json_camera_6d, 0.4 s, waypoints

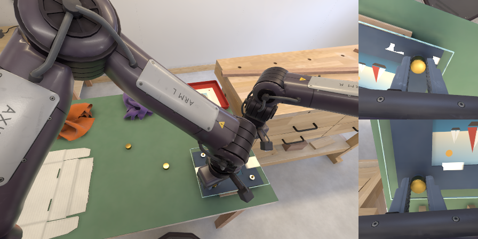R 226 100 626, 0 64 77, -97 19 -15, 22. L 110 204 539, 0 64 77, -91 31 -26, 22. Base. Head 2 50. Camera 603, 0 -64 -77
{"right": {"position": [0.226, 0.100, 0.626], "rotation": [0.243, 0.742, -0.625, -0.970, 0.188, -0.153], "gripper": 0.022}, "left": {"position": [0.110, 0.204, 0.539], "rotation": [0.405, 0.701, -0.588, -0.914, 0.313, -0.256], "gripper": 0.022}, "base": [0.000, 0.000, 0.000], "head": [0.036, 0.872]}

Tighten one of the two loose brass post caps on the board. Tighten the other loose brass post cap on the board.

{"right": {"position": [0.227, 0.100, 0.626], "rotation": [-0.066, 0.769, -0.636, -0.998, -0.050, 0.043], "gripper": 0.037}, "left": {"position": [0.110, 0.204, 0.539], "rotation": [0.111, 0.761, -0.639, -0.994, 0.087, -0.069], "gripper": 0.037}, "base": [0.000, 0.000, 0.000], "head": [0.036, 0.872]}
